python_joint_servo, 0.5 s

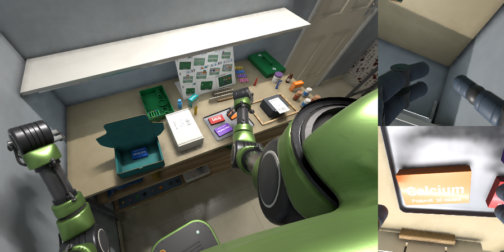R joints 37 26 63 -29 -52 -116, 577 -623 878, 26 -4 -97, -8 99 -6, 111, tips 0 -65 145, 12 63 147, -12 64 147. L joints 0 17 115 -34 -100 -81, 641 267 1123, 64 -9 -76, -12 97 -22, 25, tips 0 21 145, 12 -20 147, -12 -21 147. Torso joints 716. Base. Head -28 55. Camera 98 -35 1710, 50 -27 -82, -47 -89 0
right.servo_j([0.643, 0.453, 1.093, -0.510, -0.905, -2.023])
right.gripper.move(0.111)
right.move_thumb(0.000, -0.065, 0.145)
right.move_index(0.012, 0.063, 0.147)
right.move_middle(-0.012, 0.064, 0.147)
left.servo_j([0.000, 0.290, 2.014, -0.592, -1.750, -1.405])
left.gripper.move(0.025)
left.move_thumb(0.000, 0.021, 0.145)
left.move_index(0.012, -0.020, 0.147)
left.move_middle(-0.012, -0.021, 0.147)
torso.move(0.716)
base.move(0.000, 0.000, 0.000)
head.move(-0.484, 0.962)

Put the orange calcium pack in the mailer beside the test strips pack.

right.servo_j([0.643, 0.660, 0.627, -0.600, -0.760, -1.876])
right.gripper.move(0.103)
right.move_thumb(0.000, -0.063, 0.145)
right.move_index(0.012, 0.061, 0.146)
right.move_middle(-0.012, 0.062, 0.146)
left.servo_j([0.000, 0.290, 2.016, -0.591, -1.751, -1.406])
left.move_thumb(0.000, 0.021, 0.146)
left.move_index(0.012, -0.021, 0.148)
